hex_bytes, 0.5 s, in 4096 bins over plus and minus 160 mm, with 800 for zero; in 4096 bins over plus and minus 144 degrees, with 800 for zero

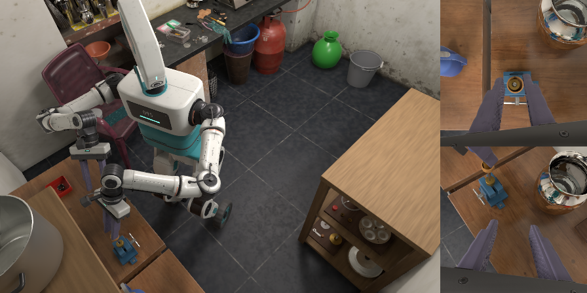R -510 959 582, -1 84 -54, -100 0 1, 50. L -434 997 419, -26 92 -30, -76 0 65, 30. Base. Camera 2040, -4 79 62, 100 5 0

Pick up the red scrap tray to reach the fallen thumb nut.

8008008008008008009B75EF80259580080080088B800800800
